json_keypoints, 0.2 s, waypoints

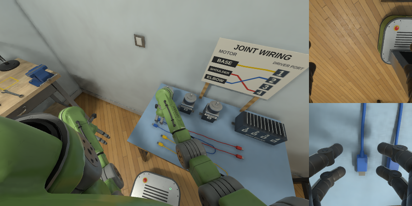R 509 78 40, -1 0 -100, -98 21 1, 45, tips 18 -30 147, 18 30 146, -18 30 146, -18 -30 146. L 254 432 85, 0 0 -100, 0 -100 0, 126, tips 18 74 147, 18 -74 147, -18 -74 147, -18 74 147. Base. Camera 104 22 779, 57 16 -81, 26 -96 0
{"right": {"points": [510.0, 78.5, 160.4, 540.6, 71.2, 40.1, 477.2, 85.1, 40.6], "thumb": [18.4, -30.4, 146.8], "index": [18.4, 30.4, 146.4], "middle": [-18.4, 30.4, 146.4], "ring": [-18.4, -30.5, 146.4]}, "left": {"points": [254.4, 432.3, 204.9, 254.2, 359.1, 85.0, 254.2, 505.2, 84.8], "thumb": [18.4, 74.0, 146.6], "index": [18.4, -74.1, 146.5], "middle": [-18.4, -74.1, 146.5], "ring": [-18.4, 74.1, 146.5]}, "base": [0.0, 0.0, 0.000]}

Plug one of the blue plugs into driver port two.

{"right": {"points": [510.5, 78.7, 158.5, 542.0, 71.5, 38.4, 478.3, 85.8, 38.6], "thumb": [18.4, -30.7, 146.8], "index": [18.4, 30.8, 146.5], "middle": [-18.4, 30.8, 146.5], "ring": [-18.4, -30.8, 146.4]}, "left": {"points": [253.9, 432.0, 205.1, 253.9, 358.9, 85.0, 253.9, 505.0, 85.1]}}
